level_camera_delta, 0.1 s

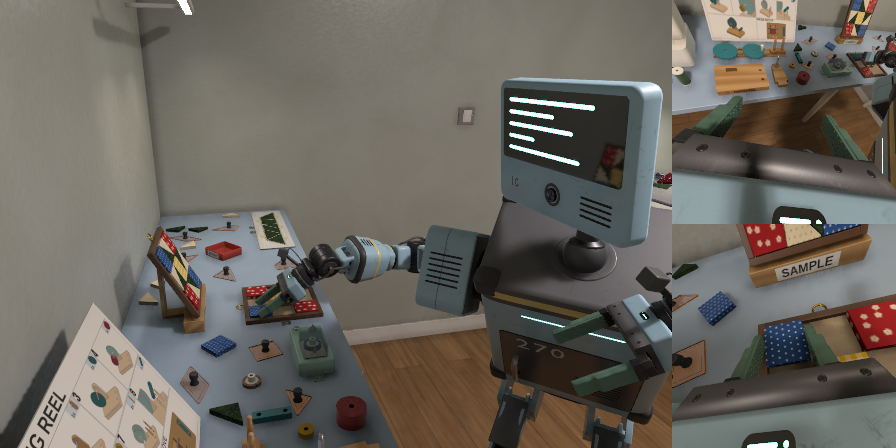R -195 609 1144, -81 56 -20, -24 1 97, 56. L 334 389 581, -82 54 19, 21 -3 98, 110. Base. Camera 637, 0 31 95, 100 0 0

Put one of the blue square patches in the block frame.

R499500500500500500495 L500500500 B500500500
